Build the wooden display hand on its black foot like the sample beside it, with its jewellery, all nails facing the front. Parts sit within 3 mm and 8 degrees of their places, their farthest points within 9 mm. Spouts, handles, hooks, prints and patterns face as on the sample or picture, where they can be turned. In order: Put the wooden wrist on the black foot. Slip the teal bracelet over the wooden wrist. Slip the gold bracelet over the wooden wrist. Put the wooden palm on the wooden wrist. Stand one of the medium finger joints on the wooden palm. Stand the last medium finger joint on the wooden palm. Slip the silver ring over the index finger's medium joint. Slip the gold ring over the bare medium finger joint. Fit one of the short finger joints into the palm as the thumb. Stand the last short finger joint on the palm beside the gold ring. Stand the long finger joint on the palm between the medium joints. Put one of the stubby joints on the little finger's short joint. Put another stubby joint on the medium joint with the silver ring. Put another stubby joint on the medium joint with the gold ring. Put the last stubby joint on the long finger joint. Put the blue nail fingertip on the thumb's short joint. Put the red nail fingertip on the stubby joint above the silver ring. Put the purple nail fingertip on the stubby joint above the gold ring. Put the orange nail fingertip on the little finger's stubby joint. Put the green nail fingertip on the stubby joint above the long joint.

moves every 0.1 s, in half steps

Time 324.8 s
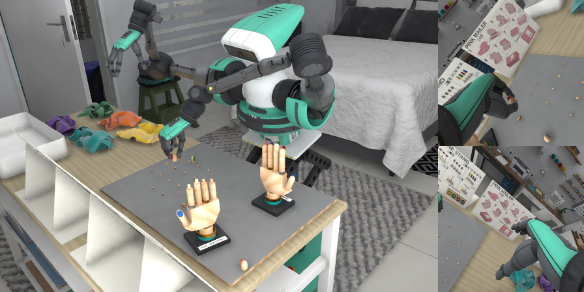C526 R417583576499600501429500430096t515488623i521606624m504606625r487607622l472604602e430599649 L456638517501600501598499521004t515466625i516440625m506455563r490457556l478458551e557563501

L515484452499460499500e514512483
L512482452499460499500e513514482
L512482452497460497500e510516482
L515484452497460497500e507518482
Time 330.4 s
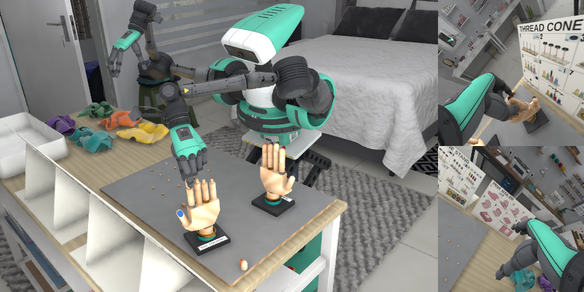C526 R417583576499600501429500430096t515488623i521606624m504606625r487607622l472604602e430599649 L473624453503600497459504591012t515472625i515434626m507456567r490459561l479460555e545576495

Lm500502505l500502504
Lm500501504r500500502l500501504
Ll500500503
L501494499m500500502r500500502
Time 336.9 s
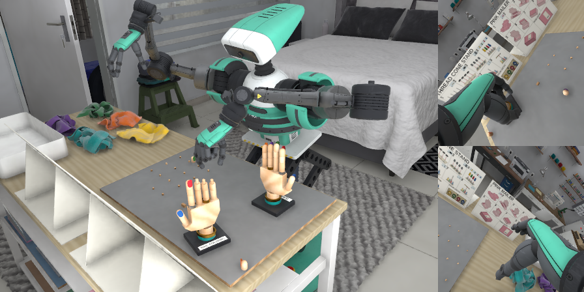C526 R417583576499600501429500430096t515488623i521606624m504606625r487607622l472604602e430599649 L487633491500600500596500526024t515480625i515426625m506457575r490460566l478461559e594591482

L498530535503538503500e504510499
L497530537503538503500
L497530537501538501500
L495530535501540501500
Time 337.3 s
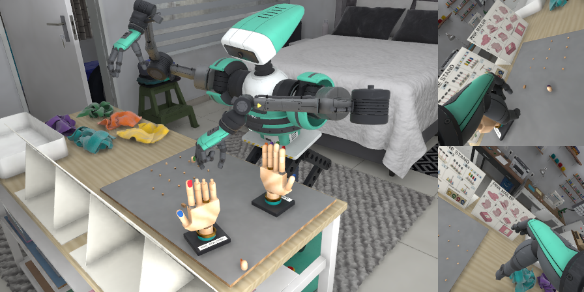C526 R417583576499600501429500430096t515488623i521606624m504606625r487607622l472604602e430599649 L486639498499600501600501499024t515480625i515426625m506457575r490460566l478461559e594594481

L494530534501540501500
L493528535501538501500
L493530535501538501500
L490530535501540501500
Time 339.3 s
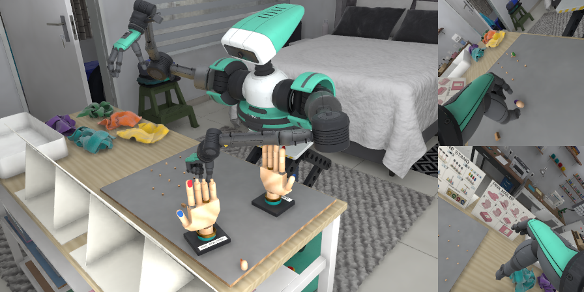C526 R417583576499600501429500430096t515488623i521606624m504606625r487607622l472604602e430599649 L478665521497600505549505413024t515480625i515426625m506457575r490460566l478461559e568608477

hold
Le501484501
Le496466504
Le493452507
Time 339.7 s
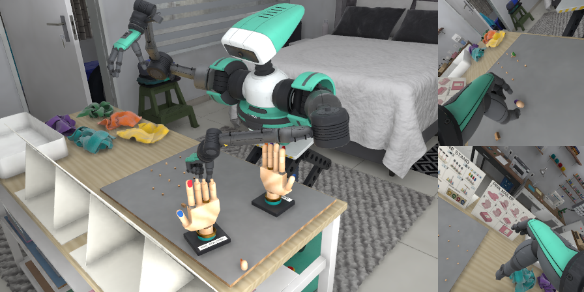C526 R417583575499600501429500430096t515488623i521606624m504606625r487607622l472604602e430599649 L478665521497600505549505413024t515480625i515426625m506457575r490460566l478461559e568605477

Le494448508
Le494444511
Le491454511
hold
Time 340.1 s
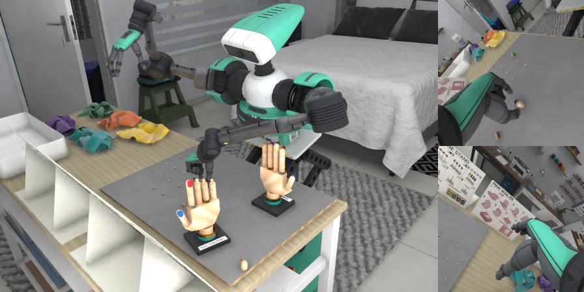C526 R417583576499600501429500430096t515488623i521606624m504606625r487607622l472604602e430599649 L478665521497600505549505413024t515480625i515426625m506457575r490460566l478461559e566595479

hold
hold
L500512500t500497500i500502500
L501524501500498503500t500494500i500505500
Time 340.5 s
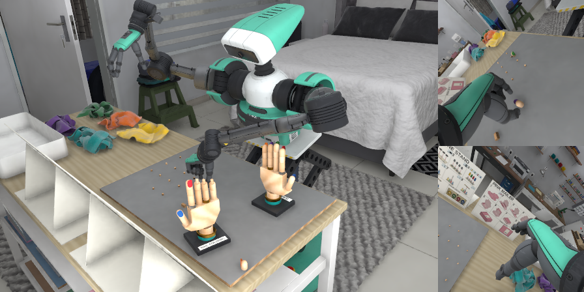C526 R417583576499600501429500430096t515488623i521606624m504606625r487607622l472604602e430599649 L478667521497600505549506413022t515479625i515427625m506457575r490460566l478461559e566595479

L503532503i500505500e501518496
L501532501t500495500i500506500e503522494
L500524500t500495500i500506500
L500516500t500495500i500506500
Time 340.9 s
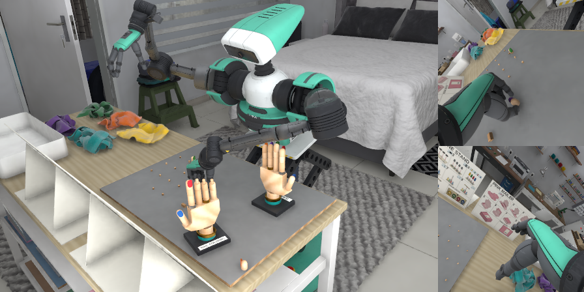C526 R417583575499600501429500430096t515488623i521606624m504606625r487607622l472604602e430599649 L478672522496600505550506414012t515472625i515434626m506457575r490460566l478461559e566599478

Lt500495500i500506500
Lt500495500i500506500
Lt500495500i501506500
Lt500499499i500502499
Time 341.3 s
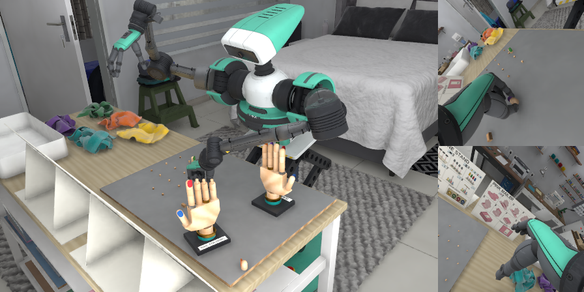C526 R417583576499600501429500430096t515488623i521606624m504606625r487607622l472604602e430599649 L478672522496600505550506414005t515468625i515439626m506457575r490460566l478461559e566600478

Lt501494498i501506498m500500499r500500499
Lt501489496i502511496m500500497r500500497l501499498
Lt501486496i502513496
Lt501487496m500500497r500500497l501499497
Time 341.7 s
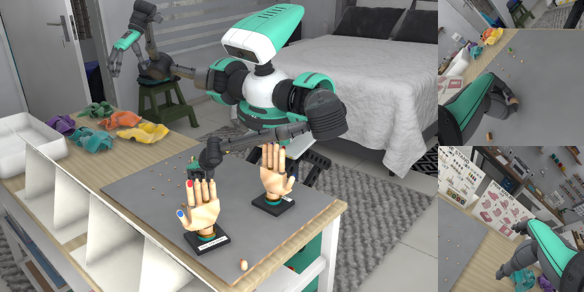C526 R417583576499600501429500430096t515488623i521606624m504606625r487607622l472604602e430599649 L478672522496600505550506414004t515467624i516441625m507457572r490460563l479460557e566600478

Lm500500497r500500497
Lm500500497r500500497l500500498
L500500500m500500497r500500497l500500498
L500484500500494500500
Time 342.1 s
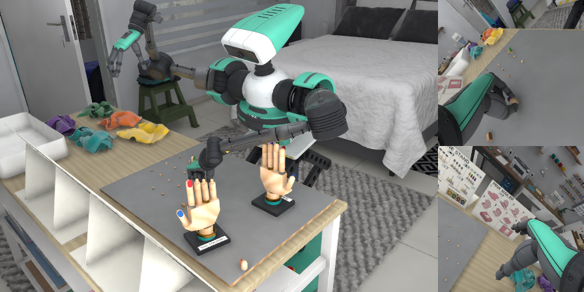C526 R417583576499600501429500430096t515488623i521606624m504606625r487607622l472604602e430599649 L478672522496600505550506414004t515467624i516441625m507456568r490460560l479460554e566600478

L500468500500484500500m500500497r500499497l500499498
L500458497500474500500
L501458496500466497500m500500497l500499498
L500458492500462497500m500500497r499499498l500499498
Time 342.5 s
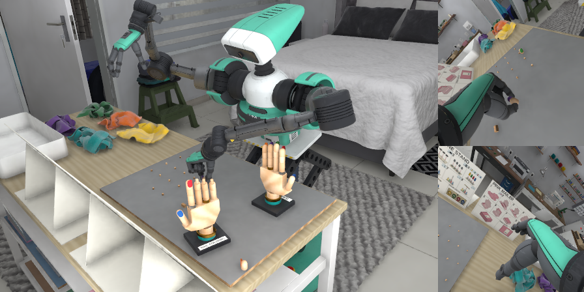C526 R417583576499600501429500430096t515488623i521606624m504606625r487607622l472604602e430599649 L478663521497600504566505425004t515467624i516441625m507456565r490459557l478459552e570594479

L500460489500462497500
L502460484500462497500e531464512
L502462482500462497500m500499499r500498499e530466513
L502464479500460497500e530476510
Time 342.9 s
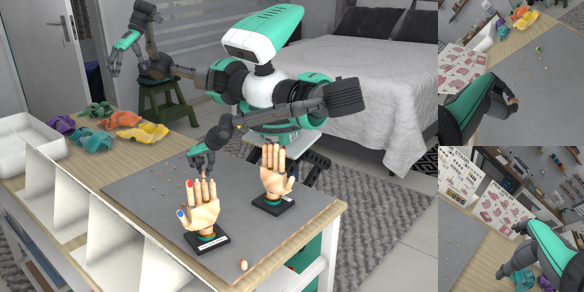C526 R417583576499600501429500430096t515488623i521606624m504606625r487607622l472604602e430599649 L478656518497600503583504444004t515467624i516441625m507456563r490458556l478458551e576587481

L502466476500460497500e527486507
L503470472500462497500e528490506
L502472467500462497500e524494504
L502474467500462497500e523498503
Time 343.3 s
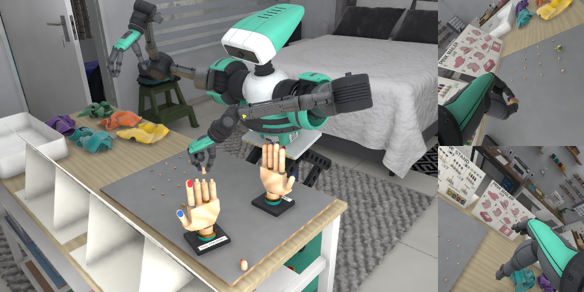C526 R417583576499600501429500430096t515488623i521606624m504606625r487607622l472604602e430599649 L479648511498600502596502472004t515467624i516441625m507455563r490457556l478458551e582585482

L500476466500460497500e518500502
L502478465499460496500e514496503
L503478463497460497500e514496503
L502478465499462499500e511496503
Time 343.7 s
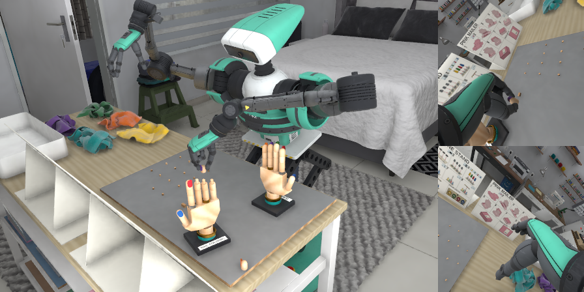C526 R417583576499600501429500430096t515488623i521606624m504606625r487607622l472604602e430599649 L479643504499600501600501501004t515467624i516441625m507455563r490457556l478458551e585585483

L502478465499462499500
L502478465499462499500
L502478465497460497500e499490504
L502478465497460497500e496496501
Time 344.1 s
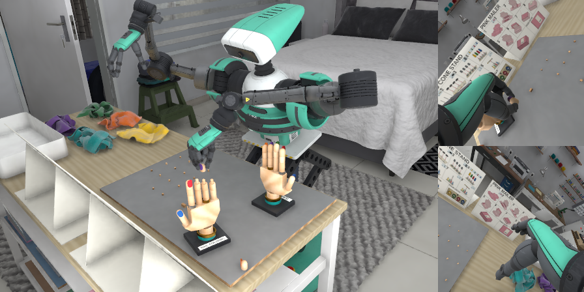C526 R417583576499600501429500430096t515488623i521606624m504606625r487607622l472604602e430599649 L479638496500600500596500529004t515467624i516441625m507455563r490457556l478458551e586583484

L503480463499462499500e494494503
L503480463499462499500e493484507
L502478465499462499500e490476510
L502478465497462497500e486480508
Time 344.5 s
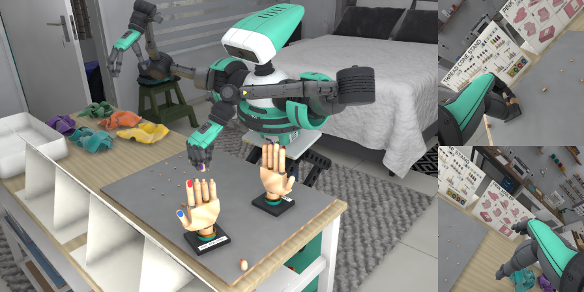C526 R417583575499600501429500430096t515488623i521606624m504606625r487607622l472604602e430599649 L480633488501600500584499554004t515467624i516441625m507455563r490457556l478458551e585581485

L502476465497462497500e484492501
L502480465499460499500e482494501
L503478463497460500500
L503480463497462497500
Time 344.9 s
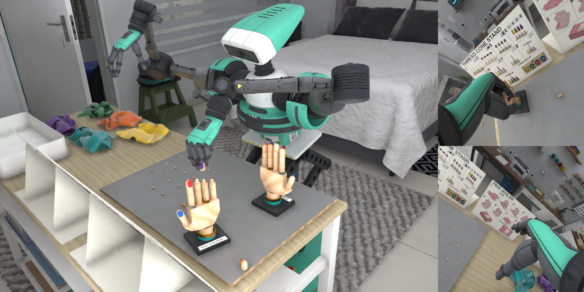C526 R417583575499600501429500430096t515488623i521606624m504606625r487607622l472604602e430599649 L481628481502600499565500576004t515467624i516441625m507455563r490457556l478458551e581579485

L502476465497462497500
L502478465497462500500
L503478463497460500500
L503480463496460499500
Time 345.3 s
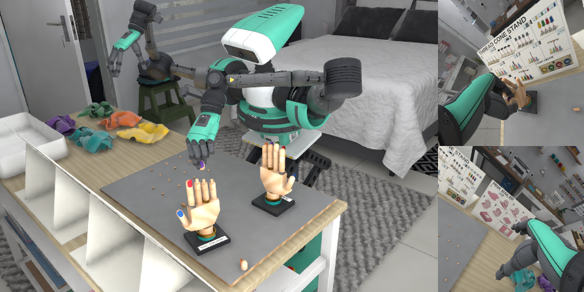C526 R417583576499600501429500430096t515488623i521606624m504606625r487607622l472604602e430599649 L481623473503600498542500591004t515467624i516441625m507455563r490457556l478458551e577576487

L503480463496462499500e470476515
L502478465497462500500e469476517
L502476465497462500500
L502482462496462499500
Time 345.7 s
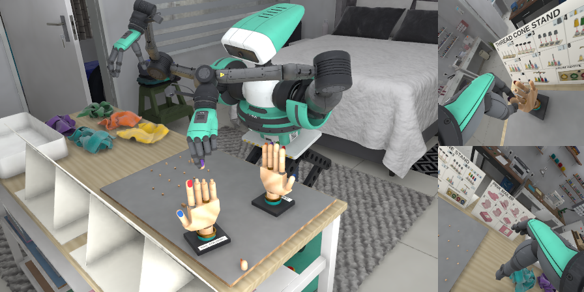C526 R417583576499600501429500430096t515488623i521606624m504606625r487607622l472604602e430599649 L481618465504600497515502599004t515467624i516441625m507455563r490457556l478458551e570572489

L503488460496462499500
L503502466497464500500
L503516475497468500500t502488497
L504524484497476500500
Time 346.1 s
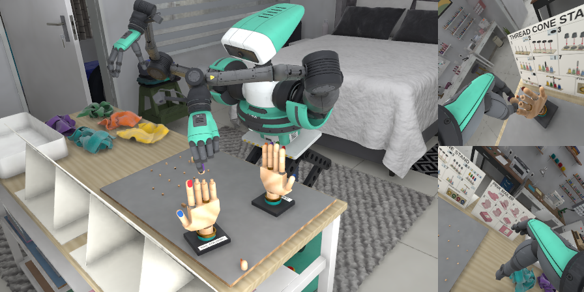C526 R417583576499600501429500430096t515488623i521606624m504606625r487607622l472604602e430599649 L482618459505600497490504599004t515467624i516441625m507455563r490457556l478458551e564572491

L504524493499486499500
L501520499
L500512500
hold
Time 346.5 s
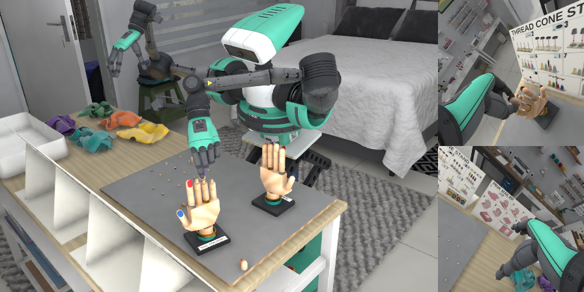C526 R417583576499600501429500430096t515488623i521606624m504606625r487607622l472604602e430599649 L482621458506600496486504599004t516467624i516441625m507455563r490457556l478458551e562573490

hold
hold
L501486501501508501500e511488506
L501468501501518501500
L504454501501530501500
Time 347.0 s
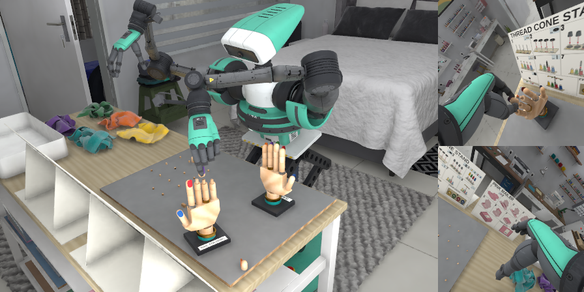C526 R417583575499600501429500430096t515488623i521606624m504606625r487607622l472604602e430599649 L482618458505600497492504600004t516467624i516441625m507455563r490457556l478458551e564571491

L506458503501536501500
L504492501503534503500
L503534500504530501500
L501548499503522500500
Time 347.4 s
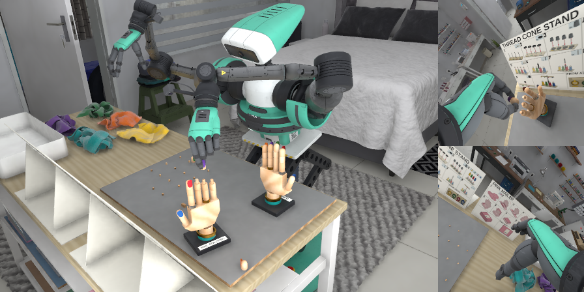C526 R417583576499600501429500430096t515488623i521606624m504606625r487607622l472604602e430599649 L483616459503600498516502599004t516467624i516441625m507455563r490457556l478458551e571573488

L501538499501514501500
L501522501e508500500
L501512501
hold
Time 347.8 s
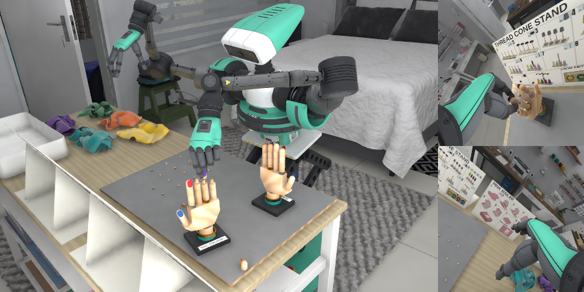C526 R417583576499600501429500430096t515488623i521606624m504606625r487607622l472604602e430599649 L483621458503600498522501597004t516467624i516441625m507455563r490457556l478458551e574575487

hold
hold
L500504500499500499500
L499506501499498496500
L499510501499498496500
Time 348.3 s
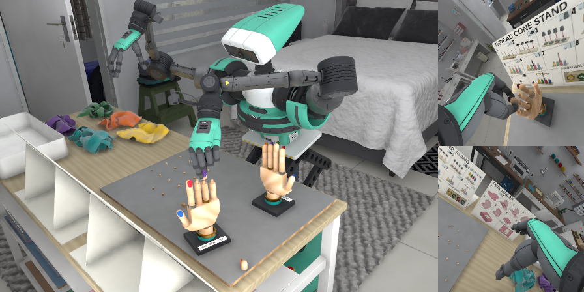C526 R417583576499600501429500430096t515488623i521606624m504606625r487607622l472604602e430599649 L483622458504600498522502598004t516467624i516441625m507455563r490457556l478458551e573575487

L499512501
L501512501
L501512501
L501514501
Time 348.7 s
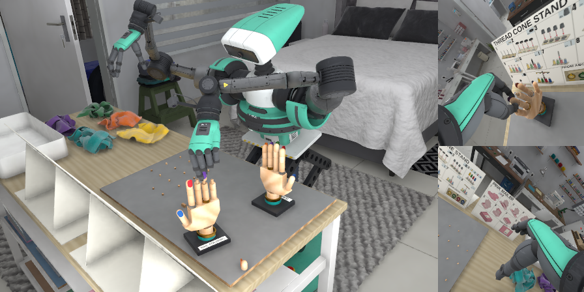C526 R417583576499600501429500430096t515488623i521606624m504606625r487607622l472604602e430599649 L483623459505600497522502598004t516467624i516441625m507455563r490457556l478458551e572575487

L500516500
L500500500
hold
hold
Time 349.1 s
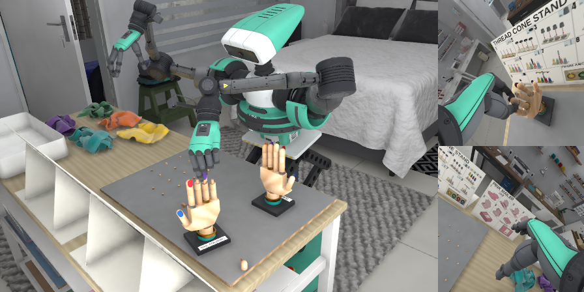C526 R417583575499600501429500430096t515488623i521606624m504606625r487607622l472604602e430599649 L483624459505600497522502598004t516467625i516441625m507455563r490457556l478458551e572575487

L500500500
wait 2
Lt500493498i501507498
Lt500499500i500501500
Lt500501500i500499500
Lt500501500i500499500
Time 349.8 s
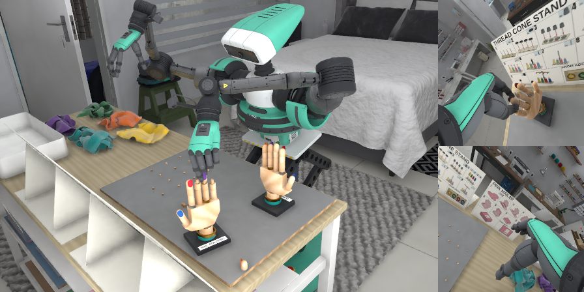C526 R417583576499600501429500430096t515488623i521606624m504606625r487607622l472604602e430599649 L483624459505600497522502598007t515469625i516439626m507455563r490457556l478458551e572575487

Lt500502500i500498500
Lt500503500i499498500
Lt500504500i499495500m500500502r500501502l500501501
Lt500502500m500501507r500502506l501502505
Lm500500505r500501504l500501503
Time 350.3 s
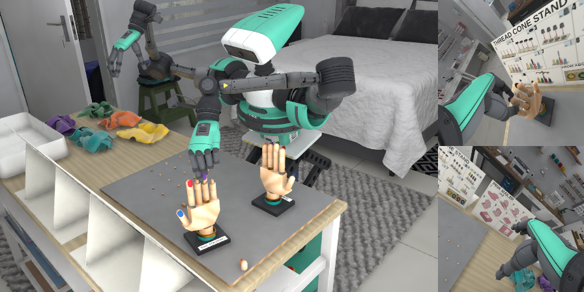C526 R417583576499600501429500430096t515488623i521606624m504606625r487607622l472604602e430599649 L483624459505600497522502598013t515473625i515435626m507456566r490458558l478459553e572575487

Lm499500503r500503504l501501505
Lm499502504r500502504l500501504
Lm500502504
Lm500501504
